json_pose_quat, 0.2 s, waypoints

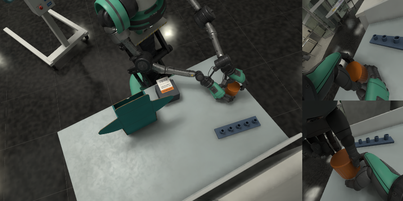R 642 94 25, 41 71 -57, 87 -50 0, 56, tips 15 12 124, 24 83 125, 7 84 125, -10 43 56, -22 42 51. L 644 92 99, -1 0 -100, -80 -59 0, 73, tips 15 -3 124, 24 -91 125, 6 -91 125, -10 -40 65, -21 -39 59. Base. Camera 798 -563 1099, -38 24 -89, 67 73 -9
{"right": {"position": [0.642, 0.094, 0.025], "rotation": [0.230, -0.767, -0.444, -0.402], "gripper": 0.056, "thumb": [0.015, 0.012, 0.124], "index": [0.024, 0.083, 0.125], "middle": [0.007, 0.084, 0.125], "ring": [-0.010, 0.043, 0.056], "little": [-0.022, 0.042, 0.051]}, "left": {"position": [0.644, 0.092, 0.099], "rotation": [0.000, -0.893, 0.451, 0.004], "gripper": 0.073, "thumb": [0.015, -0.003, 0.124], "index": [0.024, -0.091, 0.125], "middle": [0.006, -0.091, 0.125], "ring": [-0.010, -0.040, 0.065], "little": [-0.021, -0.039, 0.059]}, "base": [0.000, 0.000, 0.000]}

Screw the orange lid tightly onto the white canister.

{"right": {"gripper": 0.042, "thumb": [0.018, 0.050, 0.114], "index": [0.022, 0.062, 0.122], "middle": [0.006, 0.065, 0.121], "ring": [-0.010, 0.044, 0.056], "little": [-0.021, 0.041, 0.052]}, "left": {"rotation": [0.000, -0.905, 0.426, 0.004], "gripper": 0.064, "thumb": [0.015, -0.008, 0.124], "index": [0.024, -0.085, 0.125], "middle": [0.006, -0.086, 0.125], "ring": [-0.010, -0.040, 0.066], "little": [-0.021, -0.039, 0.060]}}
